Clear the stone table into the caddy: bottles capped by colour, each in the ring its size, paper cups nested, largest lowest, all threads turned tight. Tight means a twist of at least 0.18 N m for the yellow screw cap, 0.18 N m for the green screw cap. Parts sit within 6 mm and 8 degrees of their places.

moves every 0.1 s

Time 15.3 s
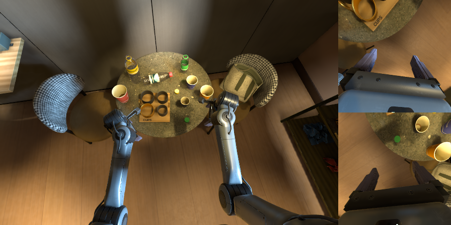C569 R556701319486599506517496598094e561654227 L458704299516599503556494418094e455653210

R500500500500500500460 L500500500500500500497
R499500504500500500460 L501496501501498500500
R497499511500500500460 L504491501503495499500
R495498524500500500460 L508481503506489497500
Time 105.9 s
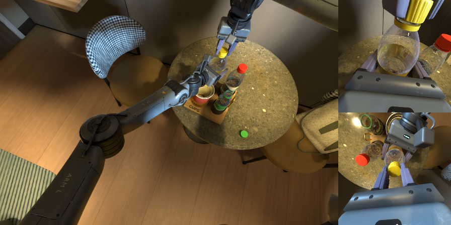C569 R558626360500600501403499526034e589544293 L562651364568531567570500429077e460605270

R501499499500517499500
hold
hold
R499500500499498500500
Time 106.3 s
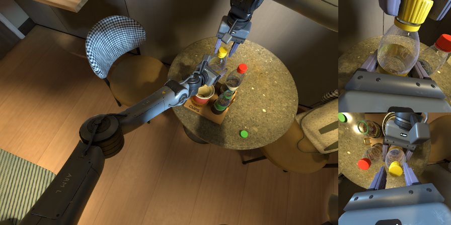C569 R558626359500600501406500535048e589545293 L561651364567531567571500429076e460605270

R499499500499488500500
R500499500500476500500
R500499500500464500500
R500499500500455500500e496489497
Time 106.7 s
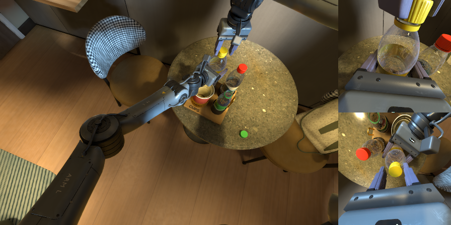C569 R558626359500600500400500493048e588543293 L561651364567531567571500429076e460605270

R499499500500451500500
R500500500500450499500
R500500500499451499500
R500500500499451500500
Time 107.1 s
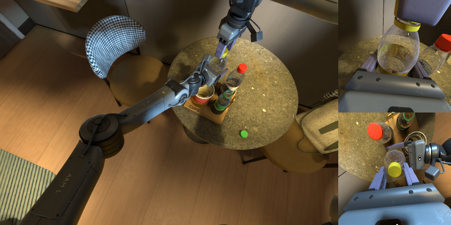C569 R558625359501600500432500426048e586539292 L561651364567531567571500429076e460605270

R501500500500451500500e501498499
R501500500500450500500
R500500500499450500500e499500500
R499500500500450500500e500502501
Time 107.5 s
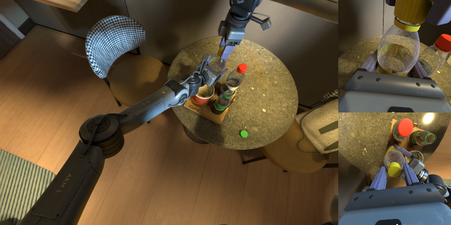C569 R558625360500600500502500400048e586538292 L561651364567531567571500429076e460605270

R500500500500451500500
R501500500500451499500e499499500
R500499500500450499500
R500500500499450500500e500502501
